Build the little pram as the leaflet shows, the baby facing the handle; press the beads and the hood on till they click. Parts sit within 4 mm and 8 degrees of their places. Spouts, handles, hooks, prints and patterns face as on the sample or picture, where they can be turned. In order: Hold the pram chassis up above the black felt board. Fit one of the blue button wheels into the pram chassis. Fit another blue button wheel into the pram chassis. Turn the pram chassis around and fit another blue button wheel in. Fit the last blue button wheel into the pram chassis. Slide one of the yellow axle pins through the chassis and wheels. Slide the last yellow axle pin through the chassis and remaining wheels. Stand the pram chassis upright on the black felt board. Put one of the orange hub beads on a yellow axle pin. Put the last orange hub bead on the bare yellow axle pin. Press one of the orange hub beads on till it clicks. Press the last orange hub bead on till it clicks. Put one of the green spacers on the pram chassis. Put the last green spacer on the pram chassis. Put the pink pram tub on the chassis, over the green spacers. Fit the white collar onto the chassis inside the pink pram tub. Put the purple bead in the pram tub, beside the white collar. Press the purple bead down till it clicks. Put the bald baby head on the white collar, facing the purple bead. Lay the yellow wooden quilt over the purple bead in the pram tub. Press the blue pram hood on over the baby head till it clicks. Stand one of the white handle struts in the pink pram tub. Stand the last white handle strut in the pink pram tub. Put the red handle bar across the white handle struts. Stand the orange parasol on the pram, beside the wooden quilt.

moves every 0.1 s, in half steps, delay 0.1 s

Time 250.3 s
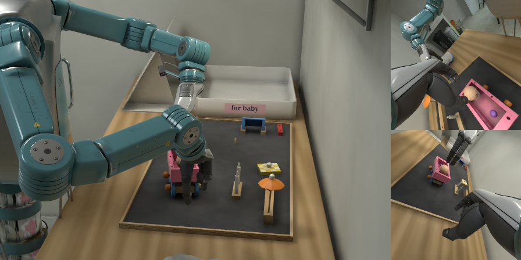C522 R502665572499600500546500589039t515509624i515584626m506544574e435621509 L495656628504600500514499599049t516485625i524421626m507422625e460610711

B500500499
B500503492
B499507480
B499512466
B499516453
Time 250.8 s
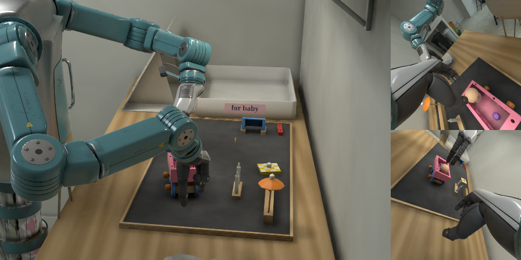C522 R498665568499600500551500586039t515509624i515584626m506544574e428621509 L494656625504600500520499598049t516485625i524421626m507422625e465610710

B499520442
B499523435
B500524430
B500524429
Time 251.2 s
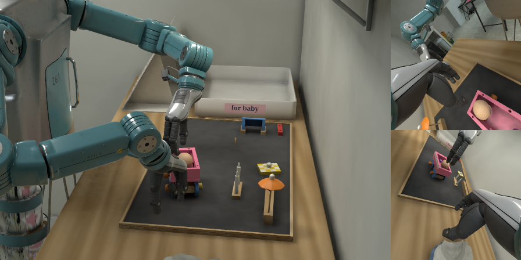C522 R485665558500600501565500576039t515509624i515584626m506544574e410621511 L491656615504600499536499593049t516485625i524421626m507422625e474610705

B499524431
B499522435
B499520442
B499516453
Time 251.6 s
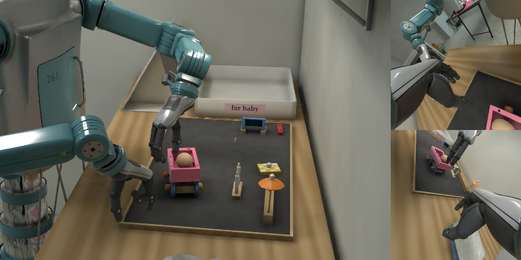C522 R466665549500600501581500559039t515509624i515584626m506544574e378621521 L484656603504600498556499583049t516485625i524421626m507422625e490610692

B500512465
B500507478
hold
hold
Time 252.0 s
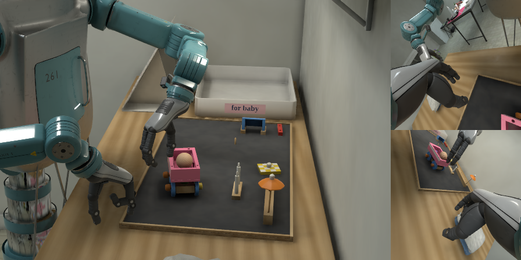C522 R459665547500600501585500553039t515509624i515584626m506544574e369621525 L481656599504600498562499578049t516485625i524421626m507422625e494610687

L502500502t500499500i500501500 B500500500
L512504512500494500500t500493500i500507500m500506501
L526508526500488500500t500488500i500513500m500511501
L547514543500482502500t500492500i500505500m500508500
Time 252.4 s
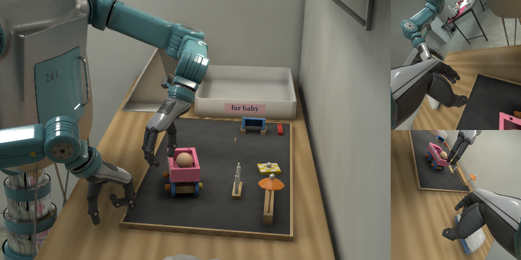C522 R459665546500600501585500553039t515509624i515584626m506544574e369621525 L483656600504600498560499580042t516482625i524426626m507425626e494610689

L565520559500474502500t500495499i499503499m500502499
L575522567500470502500t499499500i500503500m500503500
L575522571500470502500t499501500i500502500m500501500
L575522569500470502500t500497499i500503499m500503499
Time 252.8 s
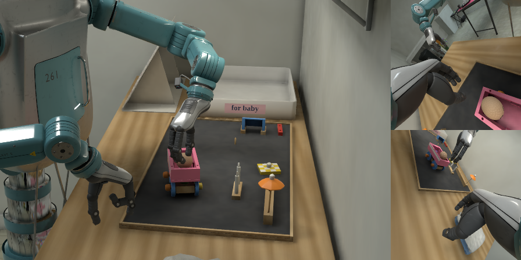C522 R459665547500600501585500553039t515509624i515584626m506544574e369621525 L499661615503600499541500591028t515475624i524433626m507432626e495612706

L575522569500468502500t500498500i500502500m500502500e495496564
L575522569500468500500i500502500m500501500
L575522569500470500500t500496500i500503500m500502500
L575522569500470502500t500499500i500499500m500501500
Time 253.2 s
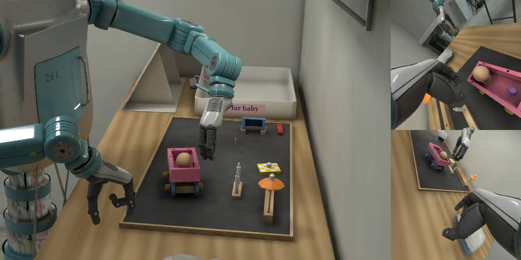C522 R459665546500600501585500553039t515509624i515584626m506544574e369621525 L515666630502600499519501598023t515473624i524435625m507434625e493612719

L575522569500470502500i500499500
L575522569500470500500
L575522569500468500500
L575522569502468500500
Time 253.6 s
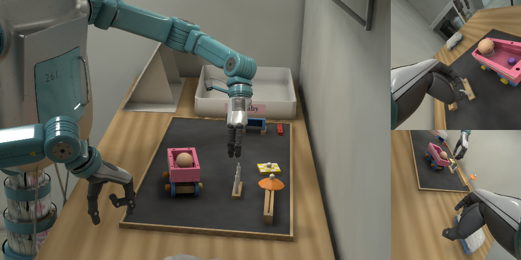C522 R459665546500600501585500553039t515509624i515584626m506544574e369621525 L529670643501600499499501600023t515472624i524434625m507434625e491613725

L575522569502470502500e496496514
L575522569500470502500e498496508
L573524567500470500500e498500502
L561534557502474500500
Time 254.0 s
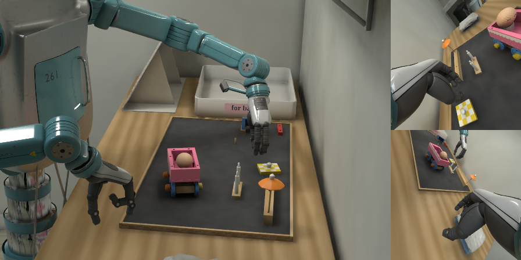C522 R459665546500600501585500553039t515509624i515584626m506544574e369621525 L546675658499600499476501597023t515472624i524434625m507434625e490613728

L547540541502480500500
L524536522
L508526508
L502514500
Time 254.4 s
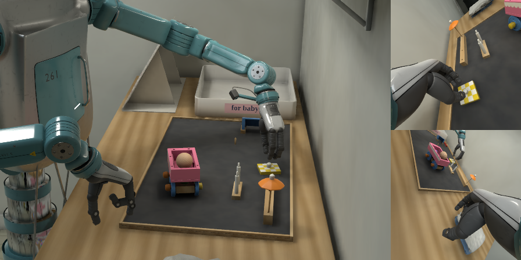C522 R459665546500600501585500553039t515509624i515584626m506544574e369621526 L554683666499600500465500594023t515472624i524434625m507434625e490616725

hold
hold
hold
hold
L498512500
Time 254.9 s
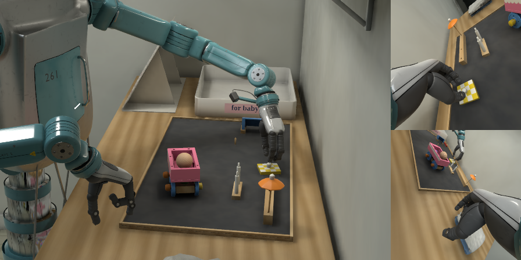C522 R459665546500600501585500553039t515509624i515584626m506544574e369621526 L554683666499600500465500594023t515472624i524434625m507434625e490616724

L498526500500498498500
L498530500
L500524500
L500514500
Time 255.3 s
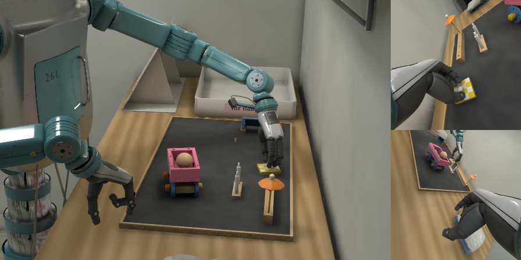C522 R459665546500600501585500553039t515509624i515584626m506544574e369621526 L554689666500600500464500593023t515472624i524434625m507434625e489619723

hold
hold
Lt500498500i500503500m500503500
Lt500496500i500505500m500505500
Lt500496500i500505500m500505500
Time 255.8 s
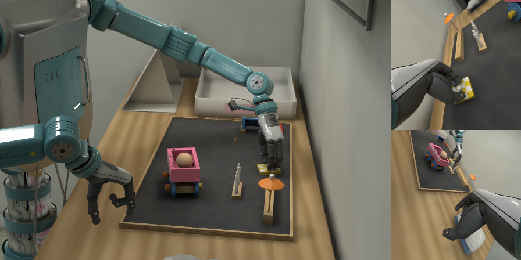C522 R459665546500600501585500553039t515509624i515584626m506544574e369621526 L554689666500600500464500593021t515471624i524436625m507436625e489619722

Lt500496500i500505500m500505500
Lt500496500i500505500m500505500
Lt500496500i500505500m500505500
Lt500496500i500506500m500505500
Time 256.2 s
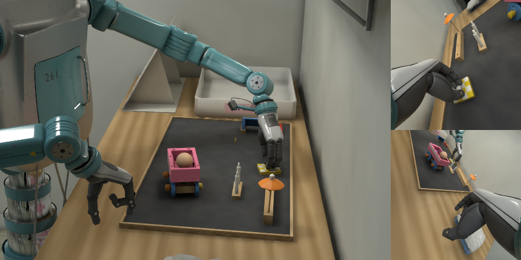C522 R459665546500600501585500553039t515509624i515584626m506544574e369621526 L554689666500600500464500593011t515467624i524441626m507441625e489619722

Lt500501500i500506500m500500499
Lt500499500i500503500m500502499
Lt500494498i499501498m499504498
Lt500490497i499501498m499505498
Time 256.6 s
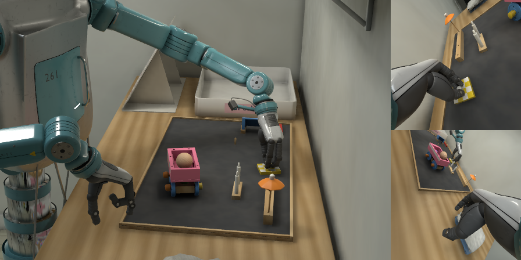C522 R459665546500600501585500553039t515509624i515584626m506544574e369621526 L554689666500600500464500593007t515467625i524446626m507443625e489619722

hold
Li499502500
hold
Li499503499
hold
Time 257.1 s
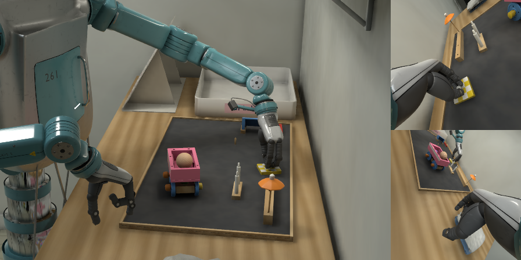C522 R459665546500600501585500553039t515509624i515584626m506544574e369621526 L554689666500600500464500593005t515465624i523446625m506444625e489619722

hold
L500488500
L500470500
L496448498500504500500
L488434494500510500500
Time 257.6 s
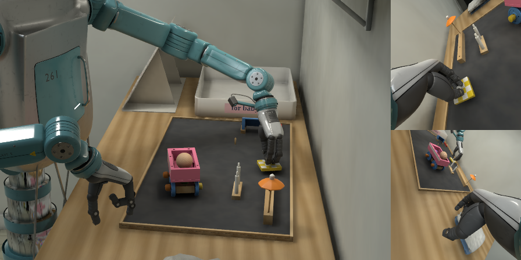C522 R459665546500600501585500553039t515509624i515584626m506544574e369621526 L553685666500600500464500593005t515465624i523446625m506444625e489618724

L474432490500520500500
L460440485500530502500e504472522
L452456481500536502500
L450474481500538500500t500491497m500505498
